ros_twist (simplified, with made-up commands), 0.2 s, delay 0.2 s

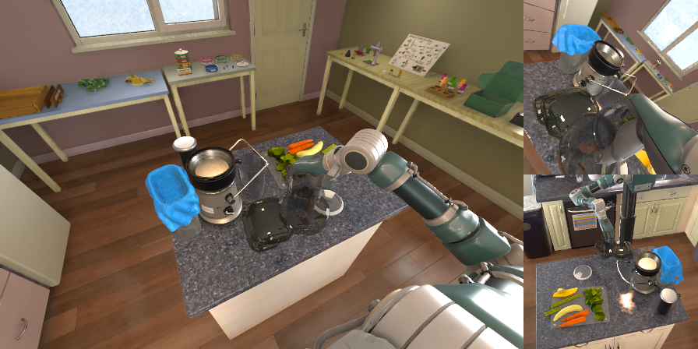R 418 -333 264, 2 0 -100, 95 31 2, 79, tips 15 0 125, 21 92 126, 4 95 125, -13 91 122, -28 87 110. Base. Head -28 45. Camera 124 -45 723, 62 -33 -71, -47 -88 0

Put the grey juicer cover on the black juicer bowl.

twist: {linear: {x: 0.038, y: 0.006, z: 0.223}, angular: {x: 0.05, y: -0.24, z: 0.00}}
gripper: {position: 0.064}
thumb: {thumb_x: 0.000, thumb_y: 0.000, thumb_z: 0.000}
index: {index_x: 0.000, index_y: 0.000, index_z: 0.000}
middle: {middle_x: 0.000, middle_y: 0.000, middle_z: 0.000}
ring: {ring_x: 0.000, ring_y: 0.000, ring_z: 0.000}
little: {little_x: 0.000, little_y: 0.000, little_z: 0.000}
cmd_vel: {linear: {x: 0.000, y: 0.000}, angular: {z: 0.00}}
head: {pan: 0.00, tilt: 0.00}
